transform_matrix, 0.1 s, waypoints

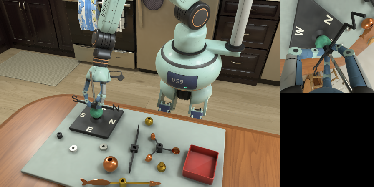R 393 -286 108, 48 0 -88, 88 0 48, 24, tips 0 -17 133, 20 10 151, -18 10 150. Base. Camera 1069 143 720, -76 -27 -59, -33 94 -1
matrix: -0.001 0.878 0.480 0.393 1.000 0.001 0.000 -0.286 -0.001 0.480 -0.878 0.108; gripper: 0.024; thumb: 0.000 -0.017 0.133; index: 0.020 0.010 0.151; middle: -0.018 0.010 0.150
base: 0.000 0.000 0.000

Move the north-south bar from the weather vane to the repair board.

matrix: -0.013 0.873 0.488 0.393 1.000 0.013 0.002 -0.286 -0.005 0.488 -0.873 0.142; gripper: 0.008; index: 0.011 0.006 0.148; middle: -0.011 0.006 0.148
